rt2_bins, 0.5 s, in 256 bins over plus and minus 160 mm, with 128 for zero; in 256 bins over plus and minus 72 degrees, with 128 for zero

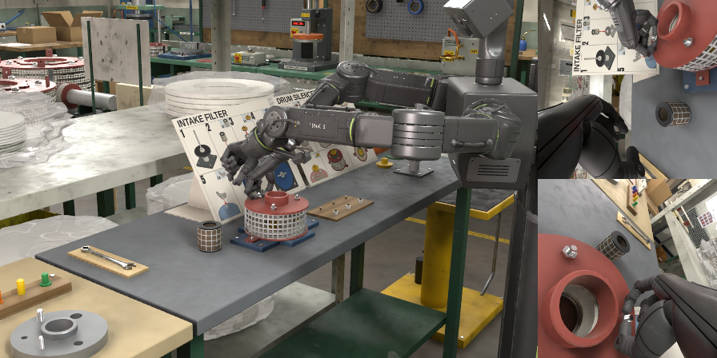R 603 51 83, 8 -16 -98, 85 52 -2, 1, tips 14 29 90, 20 50 91, 6 36 57, -8 34 51, -18 33 46. L 639 258 182, 52 25 -82, -42 91 0, 11, tips 15 -23 90, 15 -56 92, 6 -37 62, -8 -34 56, -18 -33 50. Base. Camera 387 1690 614, 11 -95 -28, -99 -12 1

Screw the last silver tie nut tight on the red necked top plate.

0 128 128 128 128 128 125 255 128 120 132 127 135 132 128 128 125 128 128 126 128 129 126 128 128 128 128 128 128 221 128 128 128 128 128 128 128 128 128 128 128 128 128 128 128 128 128 128
